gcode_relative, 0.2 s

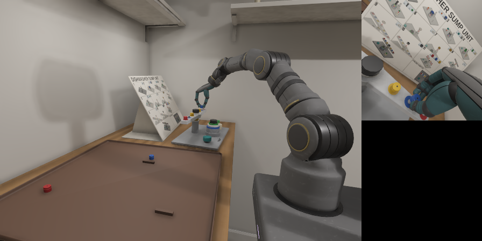R 415 -462 131, 0 0 -100, 98 -19 0, 9, tips 13 27 105, 20 49 106, 6 48 106. Base. Camera 248 519 283, 26 -94 -23, -96 -27 3

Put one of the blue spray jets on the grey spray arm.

G91 G1 X0.2 Y-0.3 Z-3.9 A0.3 B0.2 C0.0 S0.0
